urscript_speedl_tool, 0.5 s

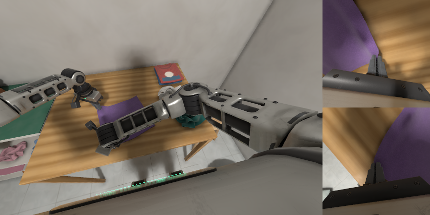R -241 513 155, -38 91 15, 28 -4 96, 3. L -351 493 347, 0 100 0, -96 0 27, 3. Base. Head -12 55. Camera 542, 0 82 57, 100 0 0

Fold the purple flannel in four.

speedl(in_tool([0.003, 0.038, -0.087, -0.05, -0.08, 0.45]), a=5) # right
rq_move(243) # right
speedl(in_tool([-0.030, -0.033, -0.041, 0.00, -0.02, 0.00]), a=5) # left
rq_move(243) # left
set_base([0.000, 0.000, 0.000])
set_head([0.00, 0.00])
